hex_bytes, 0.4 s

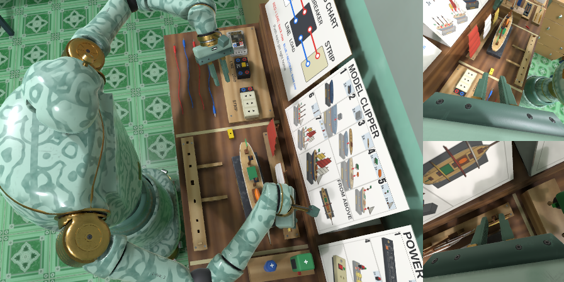R 213 1110 197, 38 92 -3, -7 -1 -100, 24. L 1 988 596, 26 75 -61, -92 1 -38, 24. Base. Camera 1225, -3 93 37, 100 3 0

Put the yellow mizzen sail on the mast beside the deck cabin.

7E47FA826800800800C76800800800800800800C87800800800
